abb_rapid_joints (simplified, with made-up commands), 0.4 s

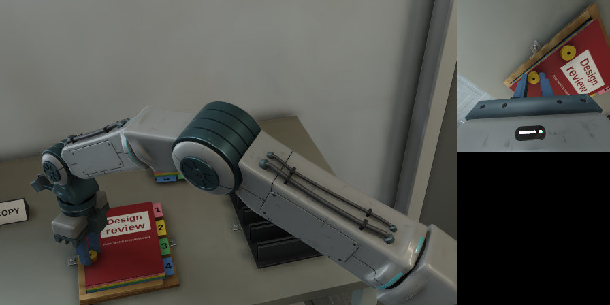R joints 19 61 -12 61 12 59 -14, 664 -283 52, 0 0 -100, -30 -95 0, 24. Torso joints 469. Base. Camera 319 469 848, 7 -81 -59, -100 -7 -2
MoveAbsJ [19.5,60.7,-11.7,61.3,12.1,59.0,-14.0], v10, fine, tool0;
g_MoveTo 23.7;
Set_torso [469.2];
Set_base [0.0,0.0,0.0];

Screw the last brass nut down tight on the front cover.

MoveAbsJ [14.2,62.0,-22.6,61.4,23.0,60.4,35.0], v150, fine, tool0;
g_MoveTo 0.0;
